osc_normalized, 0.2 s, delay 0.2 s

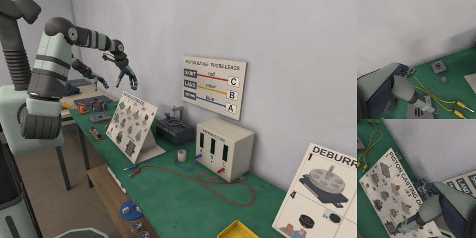R 463 46 341, -28 -1 -96, 93 24 -27, 81, tips 12 -10 103, 18 89 104, 3 89 105, -11 89 103. L 450 431 263, 14 -31 -94, -91 -41 0, 81, tips 13 10 103, 18 -89 104, 3 -89 105, -11 -90 102. Base. Camera 75 -927 570, 56 74 -38, 80 -60 0

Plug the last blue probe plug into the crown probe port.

[0.151, 0.026, -0.022, -0.002, 0.000, 0.007, -0.70, 0.000, 0.060, 0.004, 0.000, -0.039, 0.003, 0.000, -0.045, 0.000, 0.000, -0.039, 0.000, -0.003, -0.002, 0.002, 0.000, 0.000, 0.000, -1.00, 0.000, 0.000, 0.000, 0.000, 0.000, 0.000, 0.000, 0.000, 0.000, 0.000, 0.000, 0.000, 0.000, 0.000, 0.000]
